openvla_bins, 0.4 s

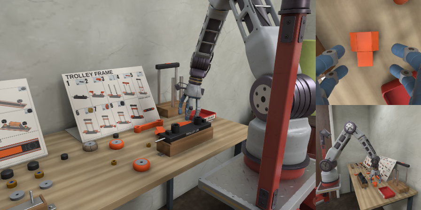R 136 46 1123, -20 95 23, -27 -28 92, 69, tips 18 -43 146, 18 43 147, -18 43 147, -18 -43 147. Base. Camera 426, 0 -96 -28

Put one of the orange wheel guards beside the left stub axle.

127 136 126 128 126 128 140 128 128 128 128 127 128 128 127 128 128 129 128 128 128 128
